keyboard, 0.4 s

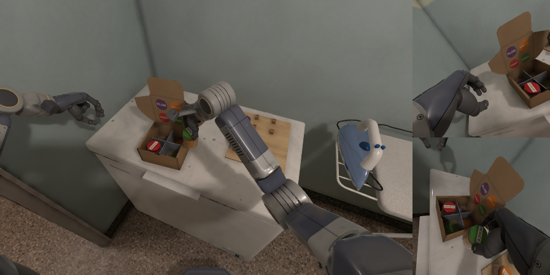R -54 488 443, -7 100 -4, -45 0 89, 29, tips 15 16 124, 15 75 125, 6 45 62, -10 43 56, -22 42 51. L -373 452 472, 25 96 14, -27 21 -94, 17, tips 15 -31 124, 24 -63 126, 6 -63 125, -10 -40 66, -22 -39 59. Base. Head 0 49. Camera 659, 0 76 65, 100 0 0

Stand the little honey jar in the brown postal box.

R> a71 f9 x15
